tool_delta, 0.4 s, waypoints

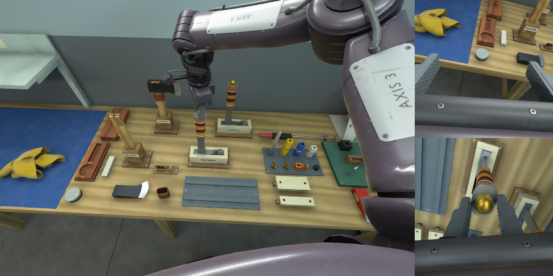R -24 459 471, 0 100 0, -30 0 95, 32. L -572 456 9, 4 42 91, 99 -10 1, 110. Base. Head -13 52. Camera 760, 0 79 61, 100 0 0

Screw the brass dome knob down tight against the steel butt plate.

R500500501500500500468 L500500500500500500500 B500500500
